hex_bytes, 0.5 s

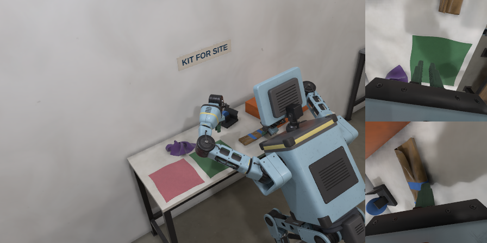R 380 1188 1491, -24 88 41, 45 48 -75, 0. L 79 1066 1425, -1 100 -1, 41 -1 -91, 16. Base. Camera 1213, -7 56 82, 99 13 0

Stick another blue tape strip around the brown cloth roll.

7FB7EB7C6800800800FFF800800800800800800D9D800800800
